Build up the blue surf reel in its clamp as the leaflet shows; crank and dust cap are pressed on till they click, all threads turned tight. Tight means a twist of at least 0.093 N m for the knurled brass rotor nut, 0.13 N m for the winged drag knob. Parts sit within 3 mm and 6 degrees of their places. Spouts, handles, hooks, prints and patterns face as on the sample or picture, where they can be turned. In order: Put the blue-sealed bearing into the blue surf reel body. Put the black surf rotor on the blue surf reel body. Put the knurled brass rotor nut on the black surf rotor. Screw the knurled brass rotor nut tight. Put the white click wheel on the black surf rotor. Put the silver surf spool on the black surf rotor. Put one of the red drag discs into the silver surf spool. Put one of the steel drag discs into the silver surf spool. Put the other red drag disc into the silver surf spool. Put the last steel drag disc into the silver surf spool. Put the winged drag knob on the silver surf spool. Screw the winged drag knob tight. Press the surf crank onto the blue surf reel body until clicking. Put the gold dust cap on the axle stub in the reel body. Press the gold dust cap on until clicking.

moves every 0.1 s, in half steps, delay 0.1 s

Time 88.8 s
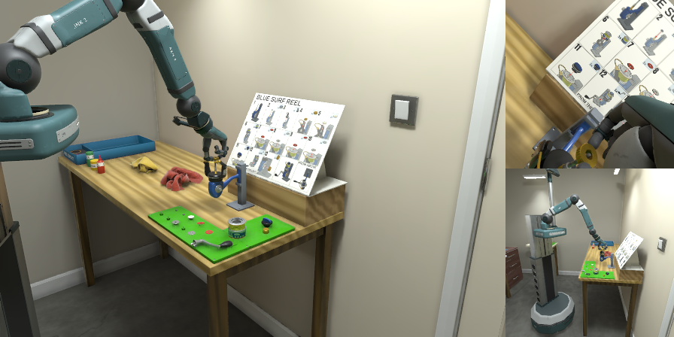C517 R471601579500600500572500570010t518529607i518564608m506544567e421472526

Ri500498499
Rt499500500i500499500
Rt500498500i500502500
Rt500495501i500504500
Rt500495501i500504500
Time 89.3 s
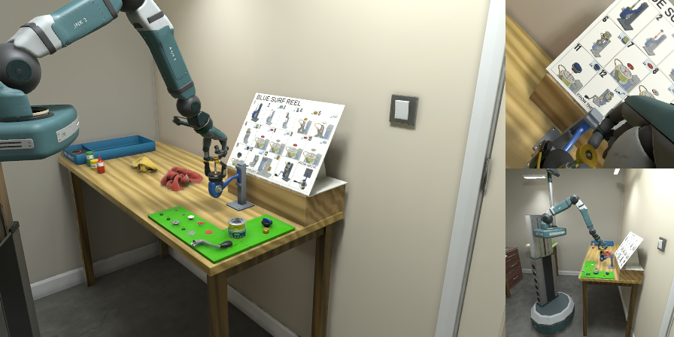C517 R471601579500600500572500570012t517527607i518565608m506544567e421472526

Rt500497500i500504500m500500501
Rm500500503
Ri499501499
R500496500
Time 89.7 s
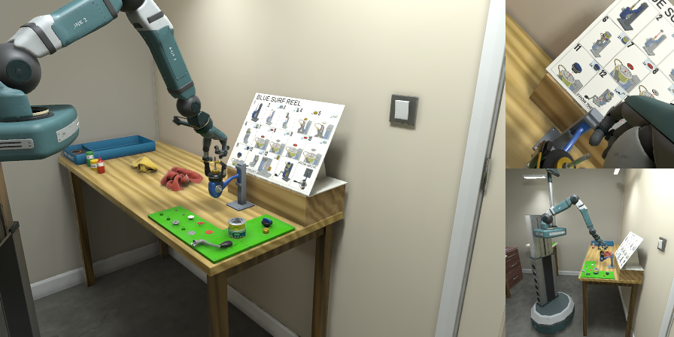C517 R471601579500600500572500570018t518523607i518570608m506543569e421472526

R500486500t500501500
R502474501502498496500m500500501
R509464505507498490500m500500503
R515462510513498484500m500500503
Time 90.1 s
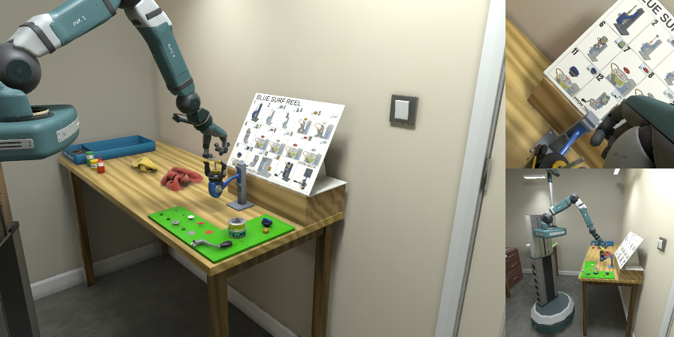C517 R471597580502600501571498570017t518524607i517569607m506544570e420470525

R520466513515498479500m500500503
R523470512517496475500
R523472512518496473500
R518476509516498477500
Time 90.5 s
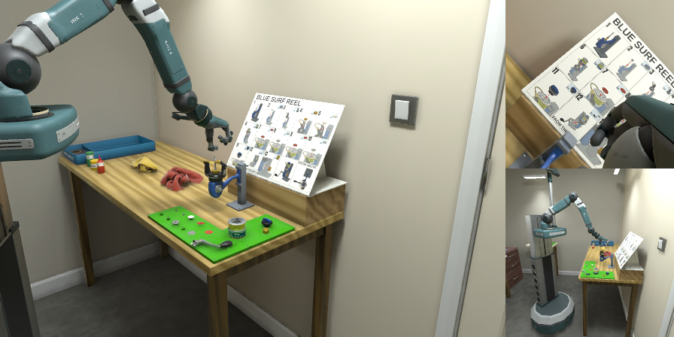C517 R476590583518598513568479570017t518524607i517569607m506543574e419467524

R514482507514498482500
R509490505508500488500
R504496502505500494500
hold
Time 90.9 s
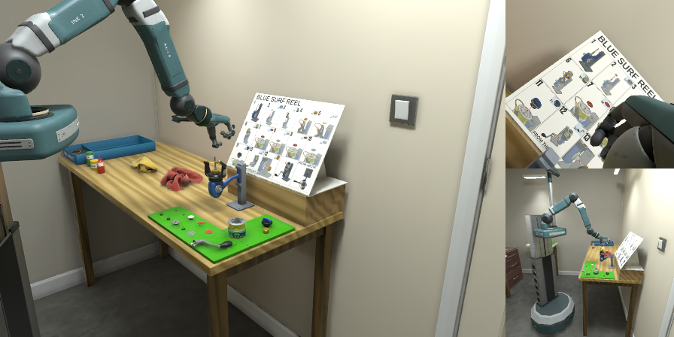C517 R479586584528594520564466569017t518524607i517569607m506543574e420468524

R500500500500500500500
hold
hold
Rt498489503i498512504
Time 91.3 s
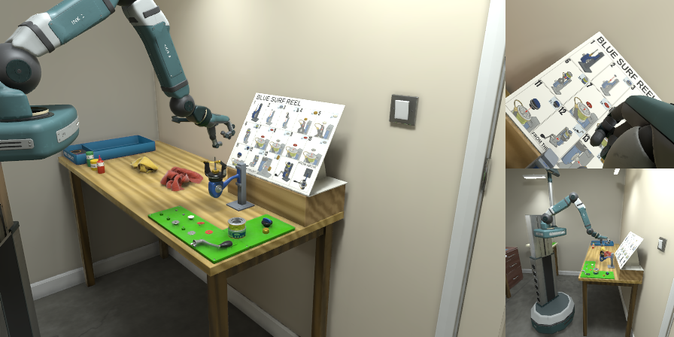C517 R479586584529593521564465569017t518525607i517569607m506543574e420468524

Rt498485511i498520516
Rt498477516i498533515
Rt499473512i500526509
Rt500478505
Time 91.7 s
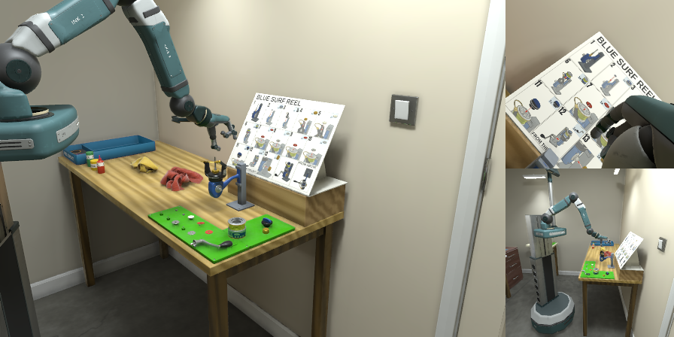C517 R479586584529593521564465569050t516506621i514598624m506543574e420468524

hold
Rt500495500
hold
hold
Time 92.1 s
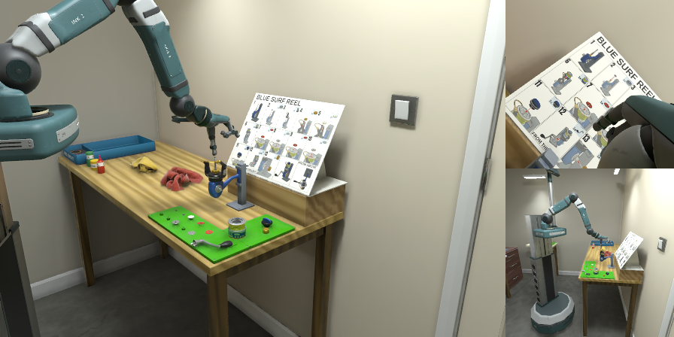C517 R479586584529593521564465569072t516488623i515606623m506543574e420468524

hold
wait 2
R500512500
R500524500
R500540500
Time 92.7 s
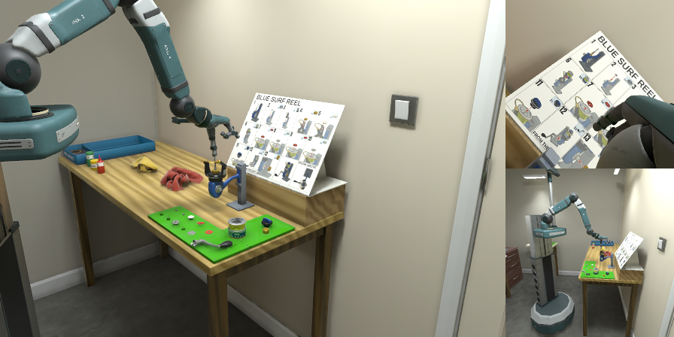C517 R479588584529593521564465569072t515488623i515606623m506543574e420469524

R500548500
R500552500
R500552500
R501544498
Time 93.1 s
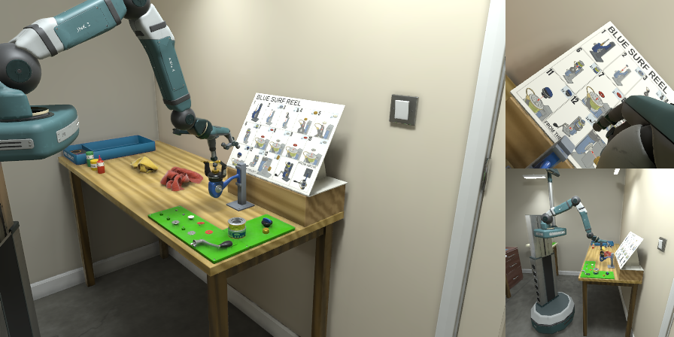C517 R479598584529593521564465569072t515488623i515606623m506543574e424476527

R501532498
R498516499
hold
R500500500
